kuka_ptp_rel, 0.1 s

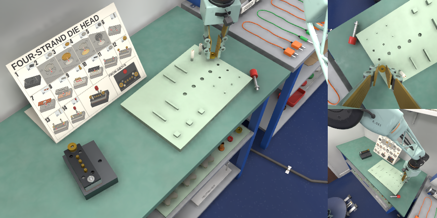R joints 31 60 69 0 50 7, 869 -503 63, 0 0 -100, 61 79 0, 26. Torso joints 148. Camera 293 377 1041, 42 -44 -79, -72 -69 0

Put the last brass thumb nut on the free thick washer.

PTP_REL {A1 -0.80, A2 -1.33, A3 2.44, A4 0.07, A5 -1.31, A6 -2.00}
GRIP(0.0)
